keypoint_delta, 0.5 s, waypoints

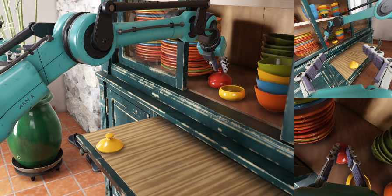R 265 268 1085, 40 67 63, 85 0 -53, 23. L -297 182 899, 99 7 -15, -15 1 -99, 116. Camera 457, 0 34 94, 100 0 0

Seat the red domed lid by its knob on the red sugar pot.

R500499500479500513521500486 L500500500500500500500500500
